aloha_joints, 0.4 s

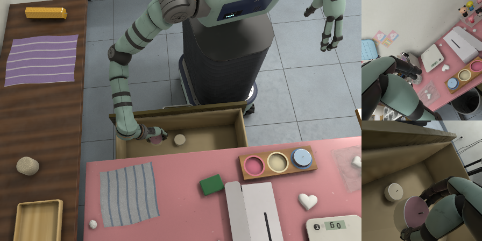R joints 8 50 2 83 116 -91 -83, 389 -422 168, 14 -1 -99, -4 100 -2, 48, tips 13 8 105, 18 69 105, 3 68 105. L joints 166 51 -91 89 147 -112 108, 468 15 826, 0 0 -100, -100 0 0, 81, tips 13 10 103, 18 -89 104, 3 -90 105. Torso joints 100. Base. Camera 817 -372 1364, -37 6 -93, 25 97 -4
[2.892, 0.894, -1.581, 1.553, 2.561, -1.955, 1.883, 1.00, 0.013, 0.010, 0.103, 0.018, -0.089, 0.104, 0.003, -0.090, 0.105, 0.141, 0.880, 0.036, 1.447, 2.023, -1.580, -1.444, 0.59, 0.013, 0.008, 0.105, 0.018, 0.069, 0.105, 0.003, 0.068, 0.105, 0.100, 0.000, 0.000, 0.000]

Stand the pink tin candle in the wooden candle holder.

[2.890, 0.895, -1.580, 1.556, 2.558, -1.952, 1.883, 1.00, 0.013, 0.010, 0.103, 0.018, -0.089, 0.104, 0.003, -0.090, 0.105, 0.034, 1.039, 0.144, 1.757, 2.132, -1.550, -1.143, 0.41, 0.014, 0.028, 0.102, 0.017, 0.055, 0.103, 0.003, 0.061, 0.103, 0.100, 0.000, 0.000, 0.000]
